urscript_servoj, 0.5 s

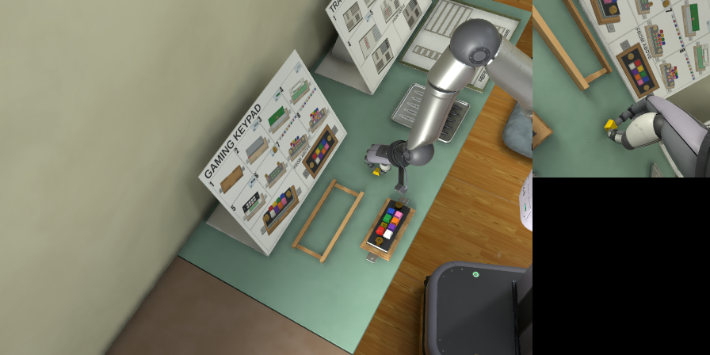R joints 137 3 14 128 61 41 -40, 434 -153 22, -6 -16 -98, 93 -38 0, 3, tips 13 29 104, 13 51 105, 6 38 53, -9 36 47. Torso joints 746. Base. Camera 462 664 1312, 17 -50 -85, -98 -16 -10
servoj([2.3933, 0.0562, 0.2443, 2.2409, 1.0579, 0.7235, -0.6975])
rq_move(247)
set_thumb([0.013, 0.029, 0.104])
set_index([0.013, 0.051, 0.105])
set_middle([0.006, 0.038, 0.053])
set_ring([-0.009, 0.036, 0.047])
set_torso([0.746])
set_base([0.000, 0.000, 0.0000])

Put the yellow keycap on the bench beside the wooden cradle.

servoj([2.3676, 0.0580, 0.2418, 2.2334, 1.0338, 0.7336, -0.6768])
rq_move(255)
set_thumb([0.013, 0.037, 0.102])
set_index([0.014, 0.044, 0.103])
set_ring([-0.009, 0.035, 0.048])
set_base([0.000, 0.000, 0.0001])
